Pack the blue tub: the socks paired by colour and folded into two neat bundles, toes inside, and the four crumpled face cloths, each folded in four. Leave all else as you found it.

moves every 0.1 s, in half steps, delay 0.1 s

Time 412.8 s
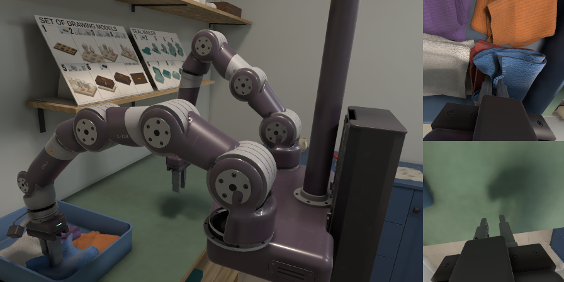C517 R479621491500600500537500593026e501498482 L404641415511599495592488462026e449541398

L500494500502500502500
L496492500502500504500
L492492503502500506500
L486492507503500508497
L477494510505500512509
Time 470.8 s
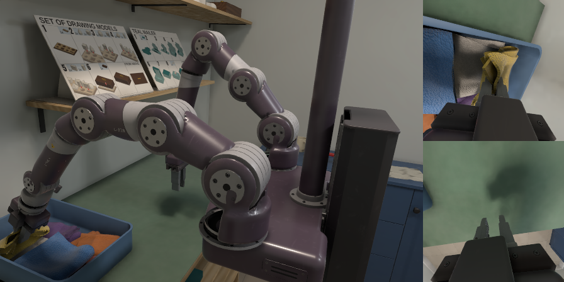C517 R478621493500600500538500593025e501498483 L373635430455588518419452533013e446537401

L516516493497500492500
L512512495
hold
hold
hold
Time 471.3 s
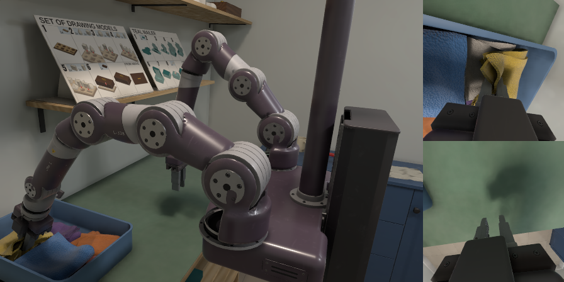C517 R478621493500600500538500593025e501498483 L376639429459589517417455534013e446538401

hold
L504498498500500498523
L504496498
L504492498500500498500
L506488498498500498500
L508486497498500498500
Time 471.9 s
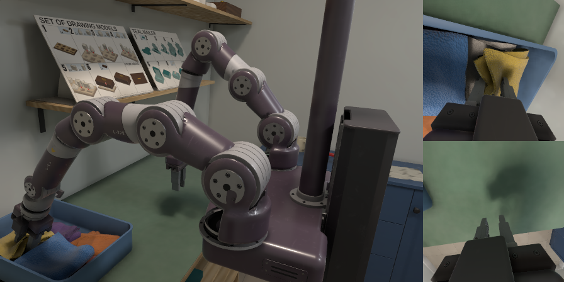C517 R478621493500600500538500593025e501498483 L376638429460590516417457534036e446537401

L510484495500500498500
L514480495500500496500
L518476493498500494500
L521474490498500494500
L525474490498500494500
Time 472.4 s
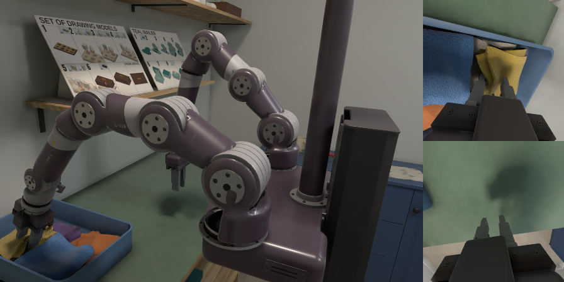C517 R478621493500600500538500593025e501498483 L380633427463592515415460535036e448531400

L527478488495500492500
L531484488495500490500
L535486485497500490500
L537484485497500490500
L541476485497500492500
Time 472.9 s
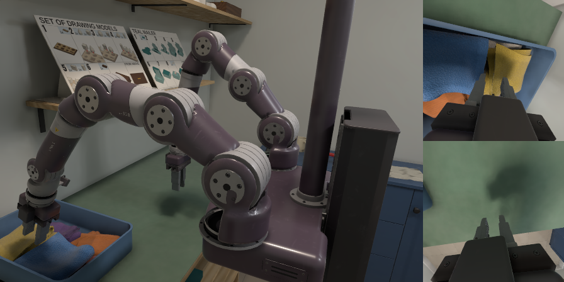C517 R478621493500600500538500593025e501499483 L388628424470595512413468536036e451523399

L543470487497500492500
L545464489498500494500
L547460489498500494500
L547454491
L546448493500500496500
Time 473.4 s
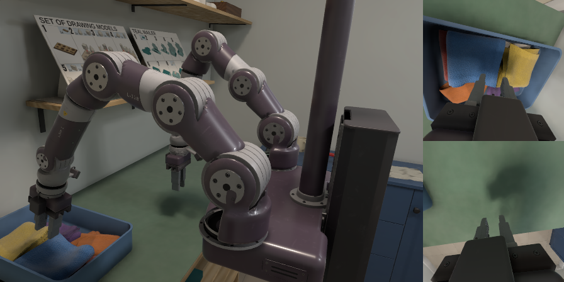C517 R478621493500600500538500593025e501499483 L400619421475596510411473537036e458510397

L546442495
L546442497
L538450497500500498500
L526462498
L514478499
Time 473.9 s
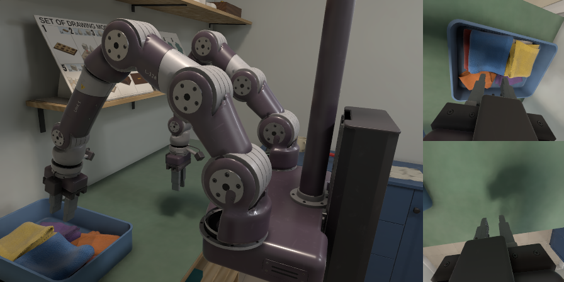C517 R479621493500600500538500593025e501499483 L411605420477597510411475537036e468498394

L506492500500500498500
hold
hold
R502498500500500500540 L516492501500500500540
R502498500500500500540 L534486502500500500540
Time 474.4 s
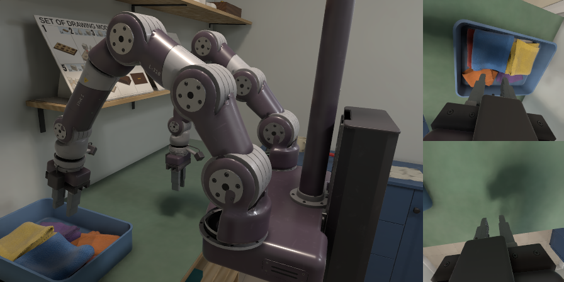C517 R478621493500600500537500593025e501499483 L412604420478597510410476537036e470497394

R504498498500500500540 L550482502502500500540
R504498498500500500529 L564478503502500498523
L571480505
L570488503502500498500
L570494501502502496500
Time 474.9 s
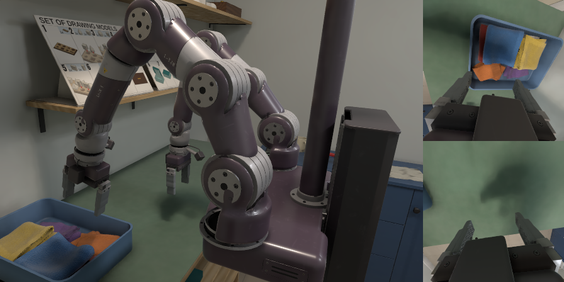C517 R479621493500600500537500593094e501499483 L428599421478597511410475536094e481490393

L572498501
L572500501500500494500
L570498501502500494500
L560498500502500494500
L544500499
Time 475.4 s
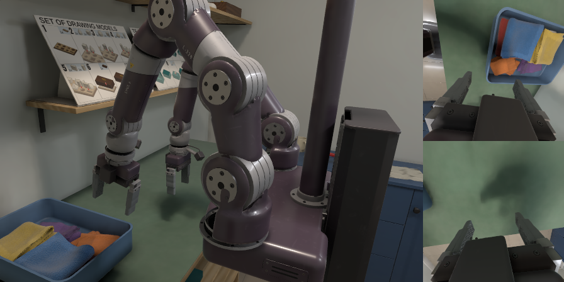C517 R478621493501600500538500593094e501499483 L446599422482597512410478537094e490485391

L524500498
hold
hold
hold
hold
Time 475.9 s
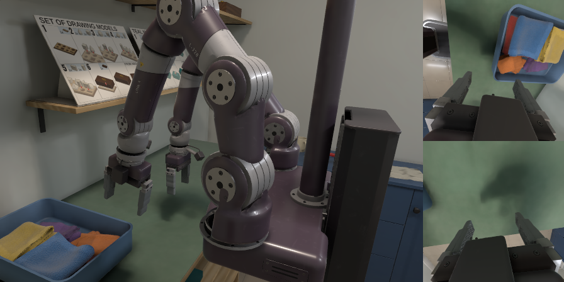C517 R478621493501600500538500593094e501499483 L450599422483598513409479537094e492485391

hold
R502498498
hold
hold
hold
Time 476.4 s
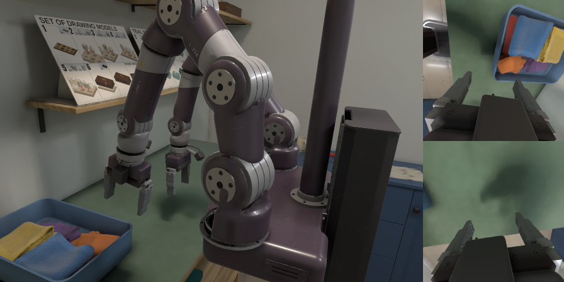C517 R478621493500600500537500593094e501499483 L450599422483598513409479537094e492485391

hold
hold
hold
hold
hold
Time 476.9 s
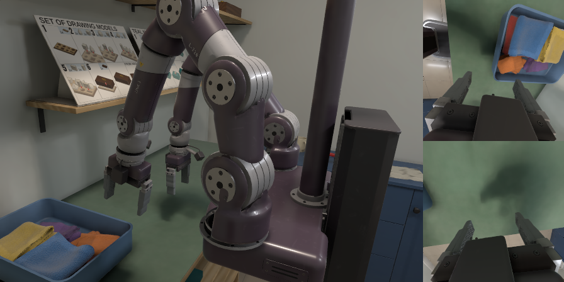C517 R478621493500600500538500593094e501499483 L450599422483598513409479537094e492485391

done
